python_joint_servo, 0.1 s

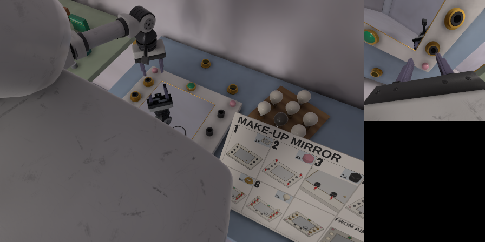R joints -82 93 99 98 88 81 119, 677 288 87, 0 0 -100, -71 70 0, 56. Torso joints 668. Base. Camera 164 -209 787, 44 33 -83, 53 -85 -6
arm.servo_j([-1.432, 1.630, 1.720, 1.718, 1.538, 1.412, 2.071])
arm.gripper.move(0.056)
torso.move(0.668)
base.move(0.000, 0.000, 0.000)

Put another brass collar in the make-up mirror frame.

arm.servo_j([-1.293, 1.622, 1.716, 1.614, 1.531, 1.421, 2.036])
